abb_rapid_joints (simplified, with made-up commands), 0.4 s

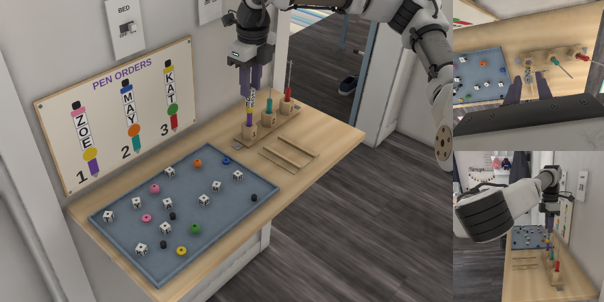R joints 50 103 -76 106 -74 100 -124, 700 38 152, 0 0 -100, 5 -100 0, 29. Torso joints 557. Camera 170 684 670, 52 -56 -65, -73 -68 -1
MoveAbsJ [50.4,102.6,-75.7,106.5,-73.8,99.6,-124.0], v10, fine, tool0;
g_MoveTo 29.1;
Set_torso [557.3];

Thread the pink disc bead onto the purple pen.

MoveAbsJ [49.9,104.2,-73.9,105.0,-71.9,101.1,-124.1], v60, fine, tool0;
